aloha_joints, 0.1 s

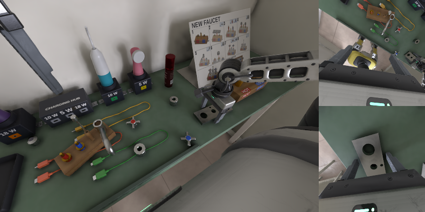R joints 73 92 -101 122 -104 67 -52, 286 -395 15, 0 0 -100, 99 -10 0, 80. L joints 128 30 -81 117 -48 98 -67, 260 70 358, 0 0 -100, 34 -94 0, 110. Torso joints 477. Base. Head -30 50. Camera 106 -39 463, 55 -32 -77, -51 -86 0
[2.227, 0.523, -1.413, 2.046, -0.837, 1.706, -1.174, 1.00, 1.278, 1.613, -1.757, 2.128, -1.823, 1.163, -0.901, 0.73, 0.477, 0.000, 0.000, 0.000, -0.531, 0.877]

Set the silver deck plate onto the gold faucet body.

[2.227, 0.523, -1.413, 2.046, -0.837, 1.706, -1.174, 1.00, 1.278, 1.614, -1.757, 2.128, -1.824, 1.163, -0.901, 0.76, 0.477, 0.000, 0.000, 0.000, -0.532, 0.877]
